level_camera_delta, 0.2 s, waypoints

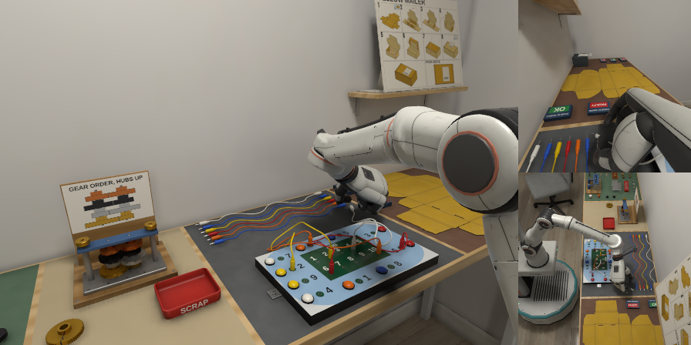R 275 389 866, -5 83 56, 100 1 9, 9, tips 24 45 155, 25 88 157, 9 62 105, -14 57 94, -30 55 85. Base. Camera 419, -1 31 95, 100 3 0

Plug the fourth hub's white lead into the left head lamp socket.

R500517510500500500499t500500500i500499500m500500500r500500499l500500500 B500500500
